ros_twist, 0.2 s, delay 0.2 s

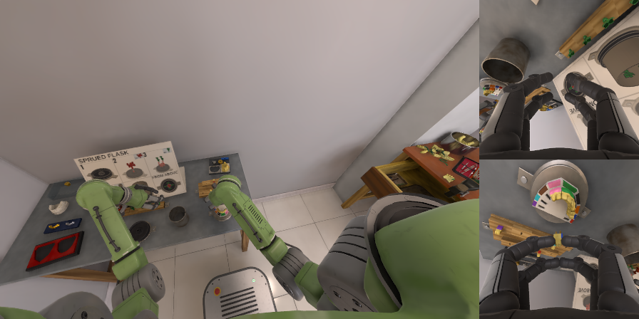R 469 14 82, 38 22 -90, -49 87 0, 7, tips 19 -12 131, 18 11 132, -18 6 129, -18 -6 129. L 511 274 121, 32 -32 -89, 76 65 4, 19, tips 18 18 146, 18 -17 146, -18 -18 146, -18 18 146. Base. Camera 107 -17 783, 62 -15 -77, -23 -97 0

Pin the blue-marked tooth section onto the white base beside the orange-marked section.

right_twist: {linear: {x: -0.013, y: 0.009, z: -0.045}, angular: {x: -0.01, y: 0.00, z: -0.61}}
right_gripper: {position: 0.000}
right_thumb: {thumb_x: 0.000, thumb_y: 0.000, thumb_z: 0.000}
right_index: {index_x: 0.000, index_y: 0.000, index_z: 0.000}
right_middle: {middle_x: 0.000, middle_y: 0.000, middle_z: 0.000}
right_ring: {ring_x: 0.000, ring_y: 0.000, ring_z: 0.000}
left_twist: {linear: {x: 0.000, y: 0.000, z: 0.000}, angular: {x: 0.00, y: 0.00, z: 0.00}}
left_gripper: {position: 0.020}
left_thumb: {thumb_x: 0.000, thumb_y: 0.000, thumb_z: 0.000}
left_index: {index_x: 0.000, index_y: 0.000, index_z: 0.000}
left_middle: {middle_x: 0.000, middle_y: 0.000, middle_z: 0.000}
left_ring: {ring_x: 0.000, ring_y: 0.000, ring_z: 0.000}
cmd_vel: {linear: {x: 0.000, y: 0.000}, angular: {z: 0.00}}
